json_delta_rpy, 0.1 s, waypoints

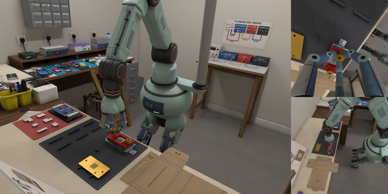R 450 73 61, 0 0 -100, -100 9 0, 19, tips 0 -18 146, 15 8 146, -16 9 146. Base. Camera 929 559 514, -75 -52 -41, -59 80 6

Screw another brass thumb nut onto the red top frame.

{"arm": {"position": {"x": -0.1, "y": 0.1, "z": 1.3}, "rotation": {"roll": 0.0, "pitch": 0.0, "yaw": -0.3}, "grip": 0.03, "thumb": {"thumb_x": 0.0, "thumb_y": 7.4, "thumb_z": -2.7}, "index": {"index_x": -10.0, "index_y": -6.0, "index_z": -5.0}, "middle": {"middle_x": 10.9, "middle_y": -6.0, "middle_z": -5.1}}, "base": {"forward": 0.5, "left": 0.7, "turn_left": 0.1}}
